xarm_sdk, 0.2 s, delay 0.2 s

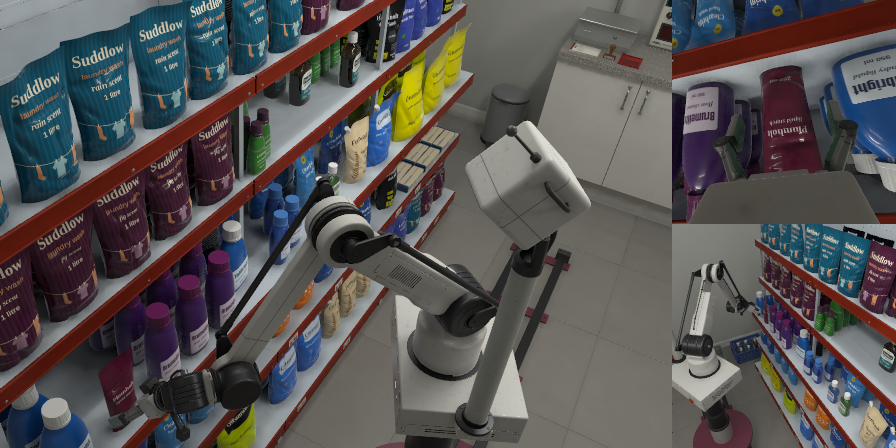R 772 187 99, 63 -36 -69, 50 87 0, 112. Base. Camera 380 1170 1446, -3 -79 -62, -100 -3 8
arm.set_servo_cartesian([771.9, 187.5, 98.6, 180.0, 46.1, 150.1])
arm.set_gripper_position(755)
base.move(0.0, 0.0, 0.0)

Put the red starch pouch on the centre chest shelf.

arm.set_servo_cartesian([808.5, 164.7, 82.8, 180.0, 46.1, 151.6])
base.move(-0.1, -0.1, 0.0)
